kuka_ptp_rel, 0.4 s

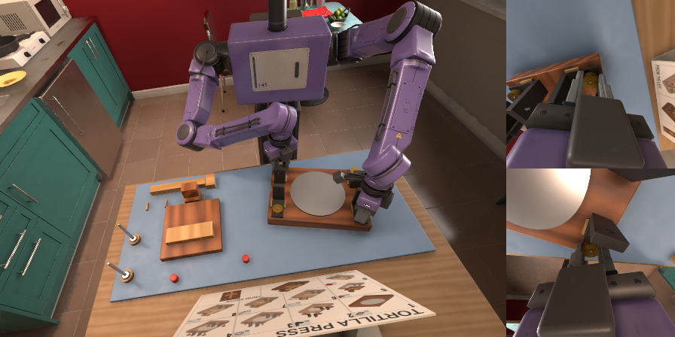R joints 55 18 119 110 -2 153 169, 403 -13 70, 0 0 -100, 42 -91 0, 27. L joints 126 13 22 79 -14 -64 98, 589 208 71, 1 0 -100, 85 -53 0, 27. Torso joints 769. Base. Camera 950 -41 709, -65 -8 -76, -1 100 -9

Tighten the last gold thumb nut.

R: PTP_REL {A1 3.13, A2 1.47, A3 -2.64, A4 -0.05, A5 7.92, A6 -5.87, A7 -17.92}
R: GRIP(38.0)
L: PTP_REL {A1 -3.81, A2 7.51, A3 10.21, A4 -0.08, A5 -11.50, A6 -5.50, A7 -40.80}
L: GRIP(0.0)
SET_torso({t1 -1.7})
